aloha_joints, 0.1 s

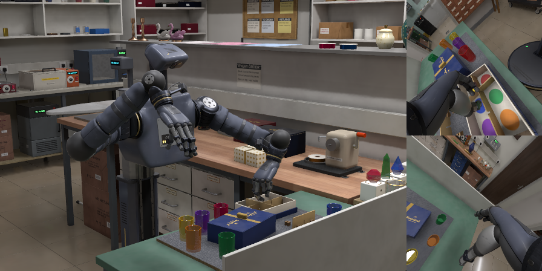R joints 85 54 -45 102 69 -102 36, 548 -308 356, 0 0 -100, 100 0 0, 96, tips 15 -12 123, 21 106 124, 4 106 125, -13 107 122, -28 104 102. L joints 51 42 -48 104 84 -88 -41, 473 156 86, 0 16 -99, 3 99 16, 19, tips 15 -30 124, 24 -65 126, 6 -63 125, -10 -40 66, -21 -39 59. Torso joints 692. Base. Camera 1796 -1342 737, -73 66 -21, 67 74 -1
[0.895, 0.734, -0.836, 1.824, 1.468, -1.535, -0.715, 0.20, 0.015, -0.030, 0.124, 0.024, -0.065, 0.126, 0.006, -0.063, 0.125, -0.010, -0.040, 0.066, -0.021, -0.039, 0.059, 1.483, 0.950, -0.789, 1.778, 1.202, -1.788, 0.624, 1.00, 0.015, -0.012, 0.123, 0.021, 0.106, 0.124, 0.004, 0.106, 0.125, -0.013, 0.107, 0.122, -0.028, 0.104, 0.102, 0.692, 0.000, 0.000, 0.000]

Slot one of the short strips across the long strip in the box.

[0.868, 0.729, -0.800, 1.799, 1.484, -1.474, -0.702, 0.20, 0.015, -0.030, 0.124, 0.023, -0.064, 0.126, 0.006, -0.063, 0.125, -0.010, -0.040, 0.066, -0.021, -0.039, 0.059, 1.482, 0.950, -0.789, 1.778, 1.201, -1.787, 0.624, 1.00, 0.015, -0.012, 0.123, 0.021, 0.106, 0.124, 0.004, 0.106, 0.125, -0.013, 0.107, 0.122, -0.028, 0.104, 0.102, 0.692, 0.000, 0.000, 0.000]
